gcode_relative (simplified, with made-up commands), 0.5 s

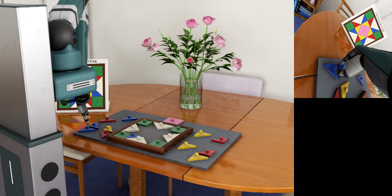R 332 240 762, 19 -13 -97, 53 85 -1, 11, tips 15 28 124, 15 66 125, 7 43 74. Base. Camera -628 -1034 1338, 70 65 -29, 68 -73 -1

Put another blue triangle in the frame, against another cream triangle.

G91 G1 X-1.6 Y0.0 Z-17.3 A0.3 B-0.4 C0.6 S11.1
